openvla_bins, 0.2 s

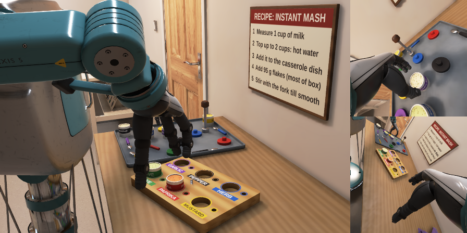R -20 72 519, 5 95 31, 48 -29 83, 96, tips 15 -12 123, 21 106 124, 4 106 125. L -34 17 1420, 5 95 31, -89 18 -41, 63, tips 15 -8 124, 24 -86 126, 6 -86 125. Base. Camera 530, -5 -95 -31

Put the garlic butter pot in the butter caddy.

128 128 128 128 128 128 255 128 128 128 128 128 128 128 128 128 128 141 131 128 127 129 165 128 127 128 128 128 128 128 129 128 128 128 128
